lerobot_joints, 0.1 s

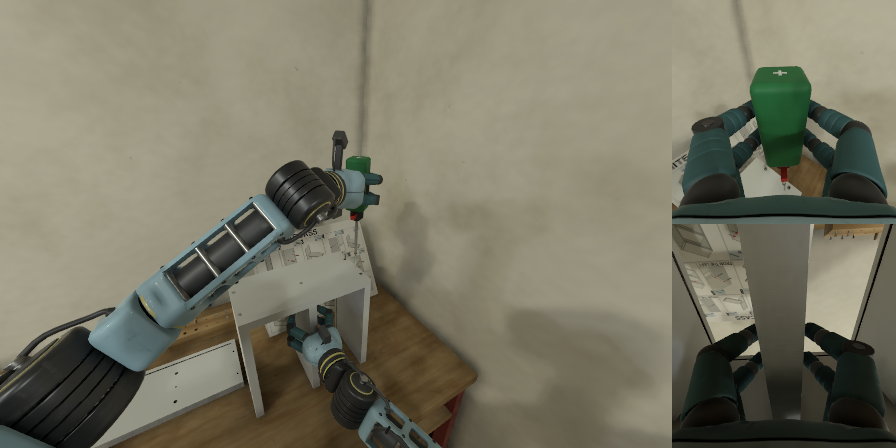R joints 20 14 -40 95 -42 -23 -25, 627 -18 186, 94 35 2, -35 94 4, 38, tips 18 -27 131, 19 27 131, -19 27 131, -19 -27 131. L joints 86 1 -56 76 -149 54 -53, 641 -148 505, 81 -57 -18, -58 -82 -2, 34, tips 20 22 129, 19 -28 131, -19 -27 130, -19 23 130. Torso joints 749. Base. Head -10 24. Camera 146 -16 643, 90 -15 -41, -17 -99 0
{"right_j1.pos": 19.6, "right_j2.pos": 13.9, "right_j3.pos": -40.0, "right_j4.pos": 95.4, "right_j5.pos": -42.0, "right_j6.pos": -23.0, "right_j7.pos": -25.0, "right_grip.pos": 34, "right_thumb_x.pos": 18.4, "right_thumb_y.pos": -27.0, "right_thumb_z.pos": 131.3, "right_index_x.pos": 18.6, "right_index_y.pos": 27.2, "right_index_z.pos": 131.1, "right_middle_x.pos": -18.6, "right_middle_y.pos": 26.9, "right_middle_z.pos": 130.9, "right_ring_x.pos": -18.6, "right_ring_y.pos": -26.8, "right_ring_z.pos": 131.0, "left_j1.pos": 85.9, "left_j2.pos": 0.7, "left_j3.pos": -56.2, "left_j4.pos": 76.1, "left_j5.pos": -148.7, "left_j6.pos": 53.5, "left_j7.pos": -53.4, "left_grip.pos": 31, "left_thumb_x.pos": 19.6, "left_thumb_y.pos": 22.1, "left_thumb_z.pos": 128.7, "left_index_x.pos": 18.6, "left_index_y.pos": -28.4, "left_index_z.pos": 130.9, "left_middle_x.pos": -18.6, "left_middle_y.pos": -27.2, "left_middle_z.pos": 130.5, "left_ring_x.pos": -18.6, "left_ring_y.pos": 23.4, "left_ring_z.pos": 129.6, "t1.pos": 748.6, "forward.pos": 0.0, "left.pos": 0.0, "turn_left.pos": 0.0, "pan.pos": -9.6, "tilt.pos": 23.8}

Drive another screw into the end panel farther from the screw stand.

{"right_j1.pos": 16.9, "right_j2.pos": 15.8, "right_j3.pos": -40.0, "right_j4.pos": 99.4, "right_j5.pos": -42.1, "right_j6.pos": -24.0, "right_j7.pos": -25.2, "right_grip.pos": 34, "right_thumb_x.pos": 18.4, "right_thumb_y.pos": -26.9, "right_thumb_z.pos": 131.3, "right_index_x.pos": 18.6, "right_index_y.pos": 27.6, "right_index_z.pos": 131.0, "right_middle_x.pos": -18.6, "right_middle_y.pos": 27.0, "right_middle_z.pos": 130.8, "right_ring_x.pos": -18.6, "right_ring_y.pos": -27.8, "right_ring_z.pos": 130.9, "left_j1.pos": 86.0, "left_j2.pos": -0.9, "left_j3.pos": -56.8, "left_j4.pos": 74.2, "left_j5.pos": -149.6, "left_j6.pos": 52.7, "left_j7.pos": -53.0, "left_grip.pos": 17, "left_thumb_x.pos": 18.7, "left_thumb_y.pos": -16.8, "left_thumb_z.pos": 104.9, "left_index_x.pos": 17.6, "left_index_y.pos": 29.6, "left_index_z.pos": 83.9, "left_middle_x.pos": -19.6, "left_middle_y.pos": 29.8, "left_middle_z.pos": 83.5, "left_ring_x.pos": -19.6, "left_ring_y.pos": -29.6, "left_ring_z.pos": 85.6, "t1.pos": 748.7, "forward.pos": -0.2, "left.pos": 0.0, "turn_left.pos": 0.0, "pan.pos": -9.5, "tilt.pos": 23.8}
